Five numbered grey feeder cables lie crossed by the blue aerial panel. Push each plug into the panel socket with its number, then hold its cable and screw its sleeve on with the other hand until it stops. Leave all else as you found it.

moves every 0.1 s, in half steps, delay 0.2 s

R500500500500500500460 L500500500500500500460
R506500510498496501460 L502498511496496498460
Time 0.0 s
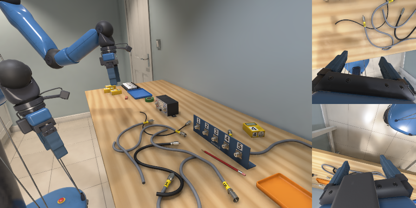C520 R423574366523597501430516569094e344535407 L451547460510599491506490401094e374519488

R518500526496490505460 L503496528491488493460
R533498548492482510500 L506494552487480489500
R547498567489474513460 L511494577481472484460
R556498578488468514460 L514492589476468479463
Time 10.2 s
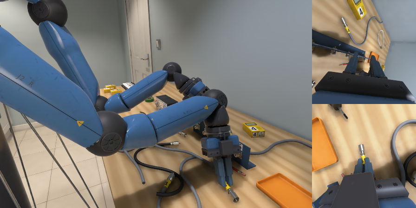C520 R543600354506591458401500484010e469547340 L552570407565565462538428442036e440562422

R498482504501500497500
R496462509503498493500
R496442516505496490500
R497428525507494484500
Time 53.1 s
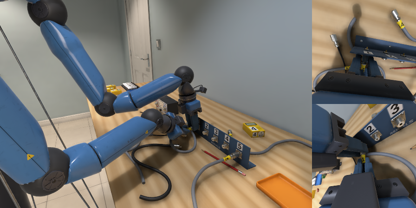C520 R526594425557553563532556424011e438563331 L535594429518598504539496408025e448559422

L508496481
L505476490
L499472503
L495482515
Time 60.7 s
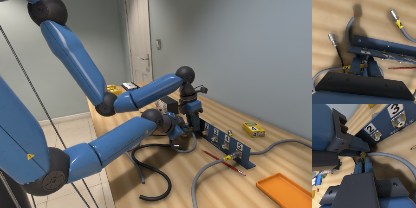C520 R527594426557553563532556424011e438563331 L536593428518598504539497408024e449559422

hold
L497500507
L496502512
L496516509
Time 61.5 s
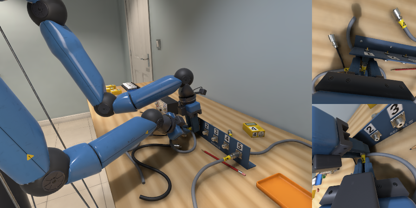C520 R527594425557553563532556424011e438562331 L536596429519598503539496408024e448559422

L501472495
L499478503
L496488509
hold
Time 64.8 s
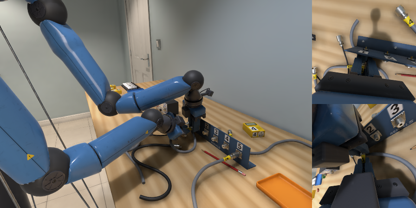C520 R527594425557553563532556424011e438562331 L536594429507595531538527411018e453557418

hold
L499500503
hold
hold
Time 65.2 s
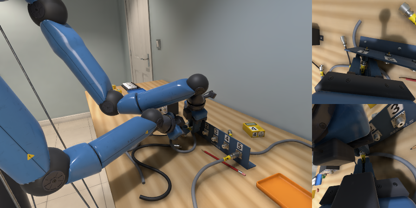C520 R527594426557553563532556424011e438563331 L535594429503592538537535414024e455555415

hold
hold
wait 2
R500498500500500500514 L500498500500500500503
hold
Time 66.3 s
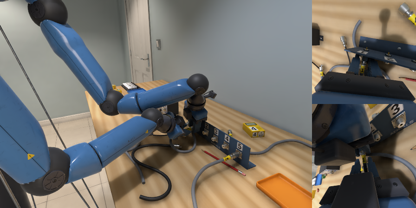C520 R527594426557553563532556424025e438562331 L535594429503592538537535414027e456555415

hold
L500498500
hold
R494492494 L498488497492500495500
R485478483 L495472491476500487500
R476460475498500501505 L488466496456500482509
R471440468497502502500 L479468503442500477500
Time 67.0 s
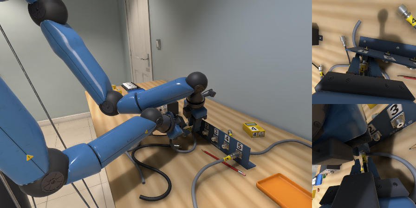C520 R526593424557553563532556424025e437563330 L535592429506594534537529412027e455556416

R462448453491508512500 L472472512434500472500
R450482429482518527500 L470478520434500468500
R444506415475526536500 L471482525436496464500
R441516410472530538500 L473482525440492459500
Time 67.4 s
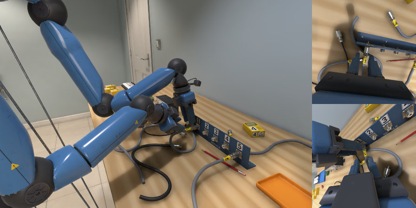C520 R518583415556560557524554419030e432564325 L531586430525596490538481410033e446560424

R440518408472534538500 L477482523447490459500
R439516406472538535500 L481484519459490466500
R442514407471540534500 L488488512475492478500
R444514410472540531500 L496496505489496490500
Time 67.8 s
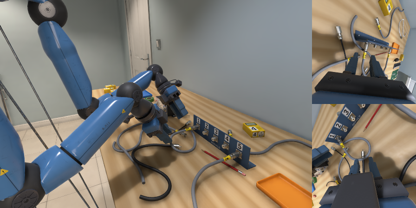C520 R505586395546583531490539408030e429565322 L525582436552573456530436430036e429565428

R450510425476536526500 L501500502
R464508445481528519500
R479504468488516512500
R490502487494508506500
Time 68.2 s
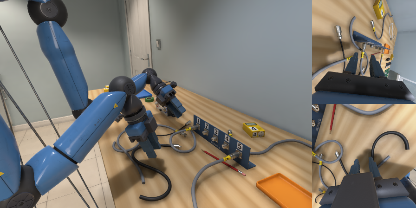C520 R493588377532595503459517410030e427566320 L524580437558565451527428436036e424565426

R498500497
hold
hold
R500516500
R499532498
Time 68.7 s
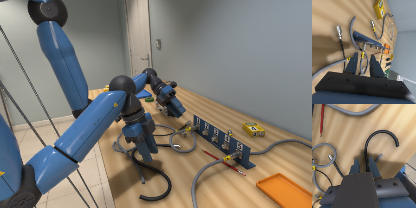C520 R491588374529596498454512412030e427566321 L524580437558565451527428436036e424565427

R499538498500498500500
R499536498
R499534498
R500528500
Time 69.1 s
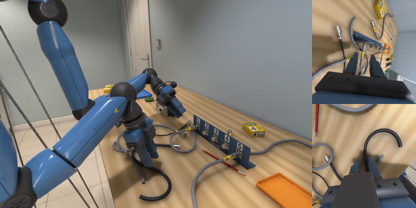C520 R491594374528596498454512412030e426566319 L524580437558565451527428436036e424565427

R500516500
hold
hold
R498498501500500500471
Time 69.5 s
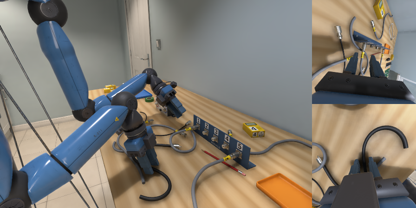C520 R491600374528596498454512412030e424566317 L524580437558565451527428436036e424565427

hold
hold
hold
hold
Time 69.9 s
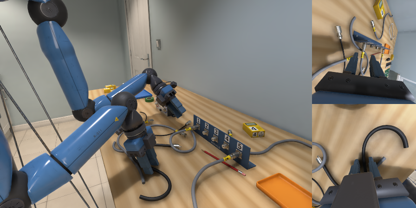C520 R491600374528596498454512412030e424566317 L524580437558565451527428436036e424565427

hold
hold
hold
hold
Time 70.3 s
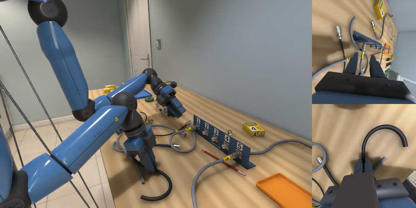C520 R491600374528596498454512412009e424566317 L524580437558565451527428436036e424565427

hold
hold
R507486500500496500500
R518476503503490501500
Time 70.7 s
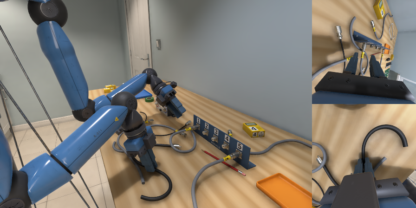C520 R491600374528596498454512412009e424566317 L524580437558565451527428436036e424565427

R530484507503480501500
R537500511500474500500
R527514507499482498500
R511518503
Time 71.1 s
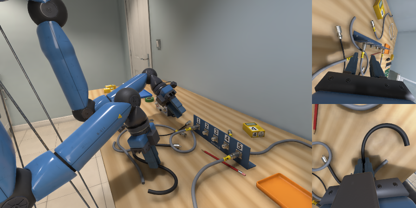C520 R495597375528596502462513408009e426566319 L524580437558565451527428436036e424565427

R500512500500498500500
R497504499500498500518
hold
hold
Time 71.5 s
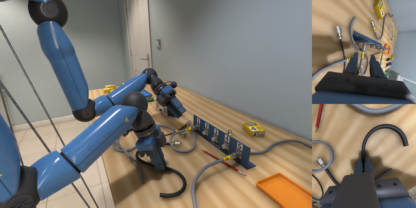C520 R499600376528596503470512405009e428566320 L524581437558565451527428436036e424565426

hold
hold
hold
hold
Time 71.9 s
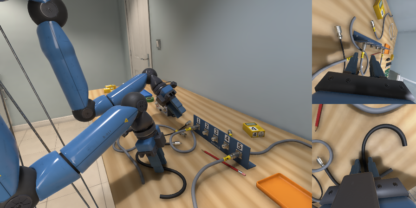C520 R498600376528596504470512405027e427566320 L524581437558565451527428436036e424565427

hold
R500480500
R503460501
R515444502500492500500
R533434504498482501500 L501500497
R557440505496470500500 L506500480500502500500
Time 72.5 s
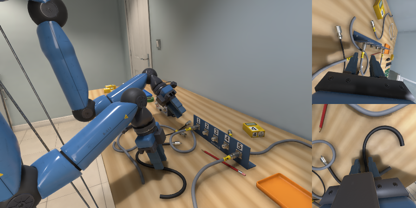C520 R499596376528596504470513405027e428565321 L524580437558565451527428436036e424565427

R577452507496458500500 L513500460500504500500
R589458507497454499500 L519500435500508500500
R590462509496454498500 L524500416500510500500
R590468509495452496500 L528500406500512500500
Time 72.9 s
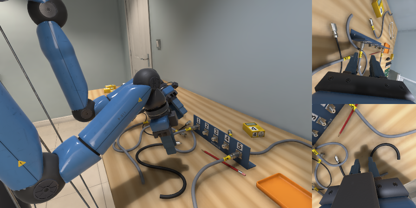C520 R510583377527596508492510401027e439563328 L525580432557565451526428435036e424565426

R592476510497452495500 L528498404500512500500
R595484510499452494500 L528498404498512501500
R595490510500452493500 L530498403498512501500
R595498510501454490500 L529500401500512500500
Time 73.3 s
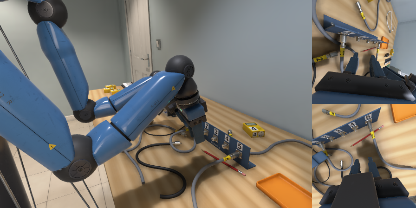C520 R531576379524596515529508404027e456556334 L531581412553566446521429433036e426565424

R595508510500456488500 L529498401499512498500
R594516509500456488500 L528498406499512498500
R592522510501458486500 L526498415499510498500
R586528511501462486500 L520498432499508498500
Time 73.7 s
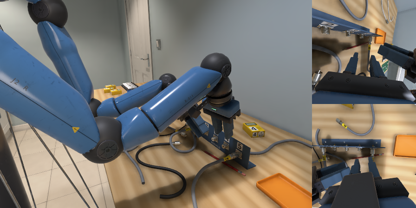C520 R553576382523594523561505421027e471547336 L538581390547566441515428432036e433564421

R576528510501466486500 L513498455500506500500
R560522506500474488500 L506498480
R538514505500484493500 L501498495
R518506503501492495500
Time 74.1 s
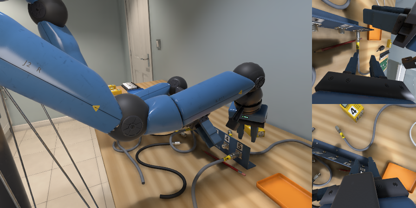C520 R572582384524592531582498443027e484535337 L542581375543566438510428431036e439562418

R504502502501498497500
hold
hold
L500500500 B500499501
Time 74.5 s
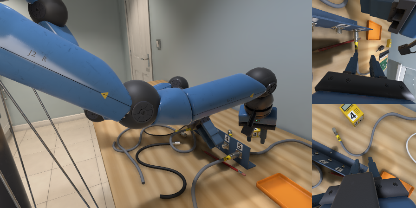C520 R577584384525591533586495449027e488530337 L542581374543565438510428431036e440562417

B501496510
B502490527
B504483543
B505478553
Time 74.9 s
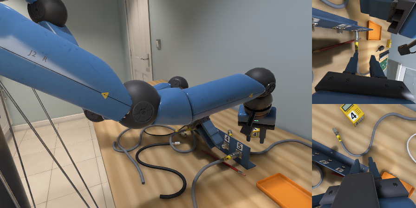C520 R577584386524591533587495450027e488531338 L542581375544565439511428431036e439562417

B506477558
B505478555
B504482545
B502489530
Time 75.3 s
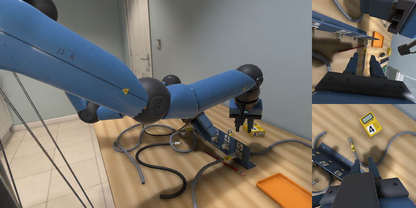C520 R575584405519591537593495464027e494531344 L542581389553565446521428434036e434562415

B501496513
hold
hold
hold
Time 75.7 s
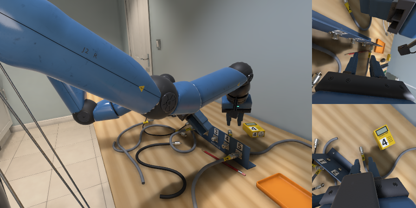C520 R572584416515591538596495473027e497530348 L541581397558565451528428436036e430562413

hold
R500514500
R498530501500498500500
R497542502
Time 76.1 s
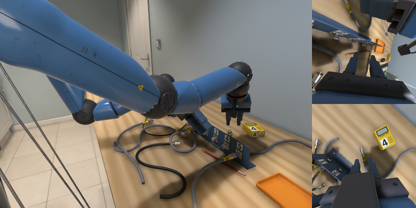C520 R572584417515591538596495473027e497531348 L541581398558565451527428436036e430562413

R498548501500498500500
R498544501
R500534500
R500526500
